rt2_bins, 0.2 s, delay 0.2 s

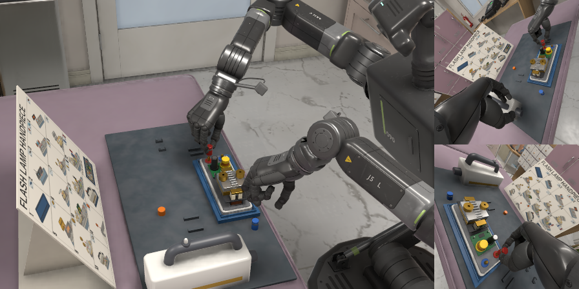R 539 -217 84, 1 1 -100, 87 50 1, 4, tips 15 32 124, 16 57 126, 7 45 63, -10 43 56, -22 41 51. L 522 107 180, 0 1 -100, -76 65 1, 25, tips 15 -27 124, 24 -67 125, 6 -67 125, -10 -40 66, -22 -39 59. Camera 922 867 950, -28 -75 -60, -94 33 3

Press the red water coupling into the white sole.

0 128 128 124 128 128 128 255 128 128 128 128 128 128 128 128 128 128 128 128 128 128 128 128 128 128 128 128 128 189 128 128 128 128 128 128 128 128 128 128 128 128 128 128 128
